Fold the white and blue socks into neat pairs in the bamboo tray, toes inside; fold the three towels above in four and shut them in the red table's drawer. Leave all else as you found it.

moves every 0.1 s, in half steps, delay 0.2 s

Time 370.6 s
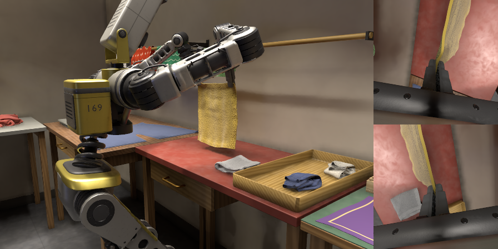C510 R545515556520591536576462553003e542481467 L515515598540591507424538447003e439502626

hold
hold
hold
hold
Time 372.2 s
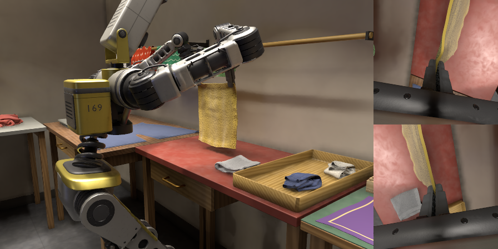C510 R545515556520591536576462553003e542481467 L515515598540591507424538447003e439502626

R491530492496500507500 L490530494496500507500
R489538491495500509500 L489538491495500509500
R487538490493500508500 L487538490493498508500
R480534486493500508500 L482534487494498506500
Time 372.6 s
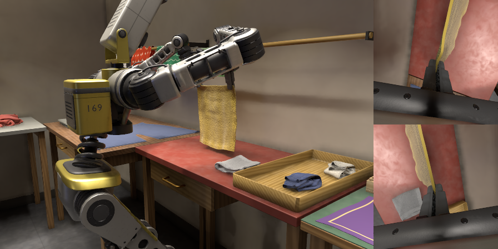C510 R544519555518592534577465554003e543484466 L514519597537593505423534446003e439504626

R474530481496500507500 L475530483497500505500
R471528479496500507500 L471526479497500505500
R471528479494500506500 L471528479496500507500
R472528480494500506500 L470528480494500506500
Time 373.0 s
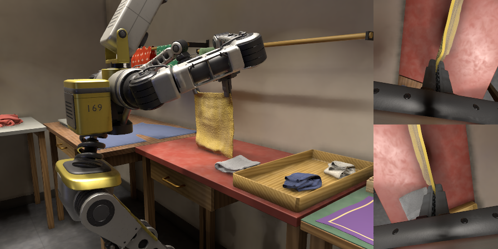C510 R540525552513594531578471555003e544486465 L510525595534594503422530445003e437507627

R472528480497500505500e502504485 L470528480495500504500
R471532479497500505500 L471530479497500505500
R469534478497500505500 L471534479497500505500
R471536479494500506500 L471538479497500505500
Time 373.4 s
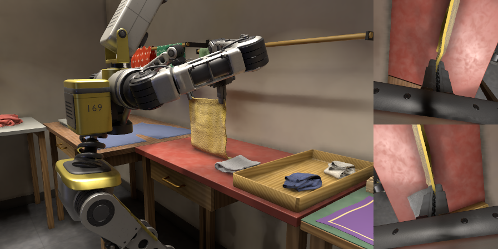C510 R533532548510595528579475556003e544488462 L503532590530595500421525443003e433511628

R471536479 L471538479497502505500
R471536479497500505500 L471536479497502505500
R471538479497500505500 L469536478495500504500
R470536480496500507500 L468536479495500504500
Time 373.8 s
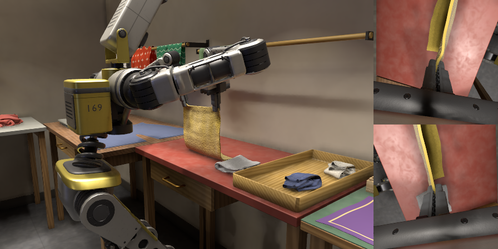C510 R527540543507596526580479556003e545491460 L497540585527596498420521444003e430514629

R468536479497500505500 L470536480497500505500
R469536478497500505500 L471536479497500505500
R471536479495500504500e502506497 L471538479497500505500
R471536479495500504500 L471536479497500505500
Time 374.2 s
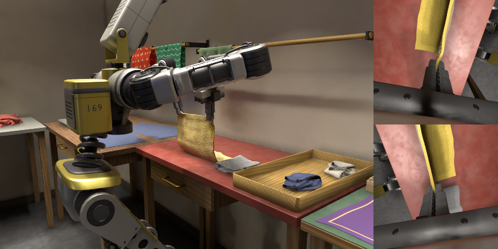C510 R520548538503597524581483557003e546494458 L490548581524597495420517443003e426518630

R470536480497500505500 L471536479497500505500e488508500
R471536479496500507500 L471536479497500505500
R472534480 L471534481495500504500
R482522487 L482520487
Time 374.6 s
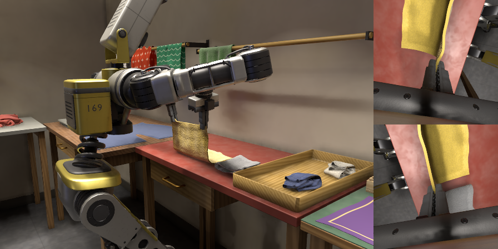C510 R514556534500598521581488557003e546497458 L484556576520598494419513443003e424520630

R494508494499500502500 L493508496499500502500
hold
hold
L500498500
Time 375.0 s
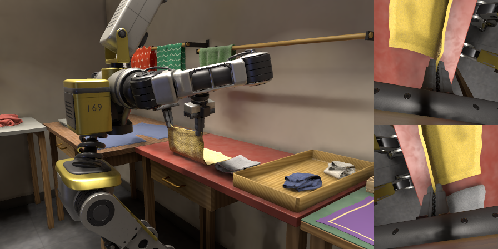C510 R511560532498598520581490557003e547498458 L481560574519598492419511442003e422522630

hold
hold
hold
hold
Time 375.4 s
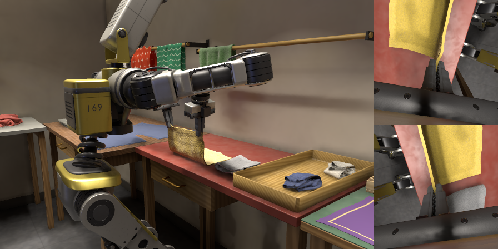C510 R511559532498598520581490557003e547498458 L481559574519598492419510442003e422522630

R514498508498500503500 L514500508499500502500
R527498518497500505500 L528498516497500505500
R534498522494500506500 L535498520496500507500
R533500519494500506500 L534500522496500507500
R534508522497500505500 L533510523497500505500
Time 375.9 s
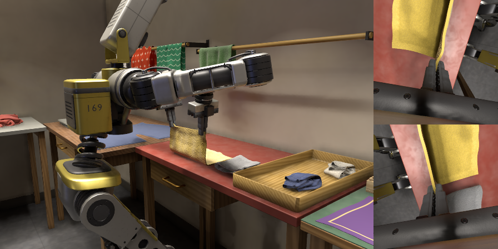C510 R515559535495598518582493557003e547499459 L485559577515598490419507442003e425522629

R537518524497500505500 L535518523495500504500
R536524525497500505500 L536524525495500504500
R534526524496500507500e502510522 L536524525497500505500
R534530524494500506500 L534530524496500507500
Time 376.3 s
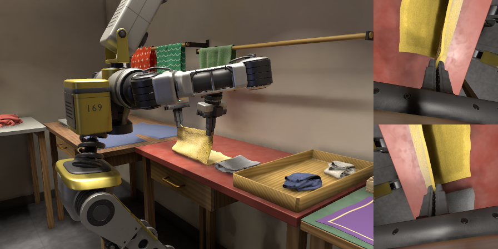C510 R523562539491598515582498558003e547502462 L493562582512598487418502442003e428524629

R533536523494500506500 L533536523496500507500
R531540522496500507500 L533540523494500506500
R531538522496500507500 L531538522494500506500
R527534518496500507500 L524534518496500507500
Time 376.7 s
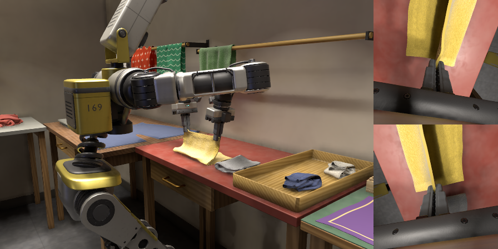C510 R530570544486598512581505558003e548506467 L500570587506598483418496442003e432527627

R518530513497500505500 L518530513497500505500
R513526510498500503500 L514526508498500503500
R513526510496500502500 L513526510498498503500
R513526510496500502500 L513526510498498503500
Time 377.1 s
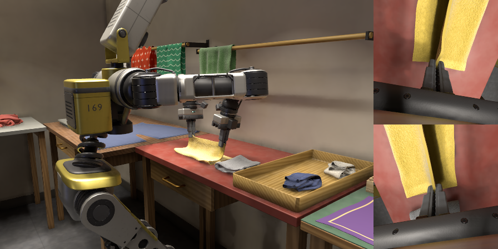C510 R535576548482598509581509558003e548510472 L505576590502598481419490443003e436529625

R513526510498502503500 L513526510498500503500
R511524509498500503500 L511524509
R510522506498500503500 L509522508499500502500
R507522504 L508522507
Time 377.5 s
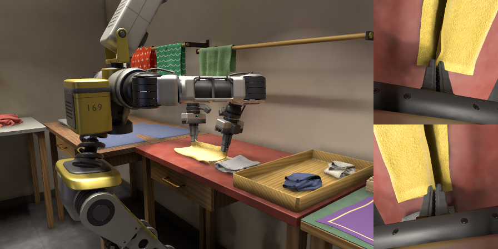C510 R537581549480598508581512557003e547513474 L507581592500598479419488443003e438531624

R507520504499500502500 L507520504499500502500
R505512503 L503512502
hold
hold
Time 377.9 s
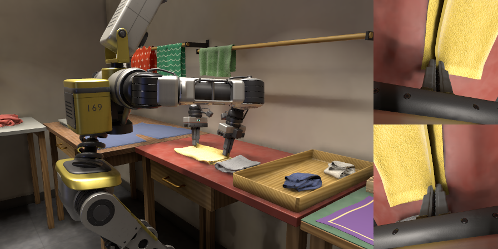C510 R539586551479598506581514557003e547516477 L509586593499598478419486443003e439533623

hold
R502502501500500500510 L503502502500500500506
R505502503500500500515 L505502503500500500514
R506502506 L507502504501500498500
R504500505501500498508 L507500504501500498508
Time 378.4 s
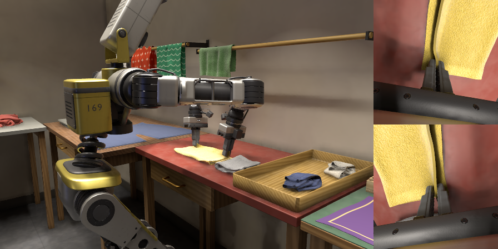C510 R539586551479598507581513557018e547516477 L509586593499598478419486443018e440533623

R504500505 L507500504501500498500
R507500504501500498500 L506500506
R509502508501500498500 L509500508501500498500
R513502510e498494508 L513500510
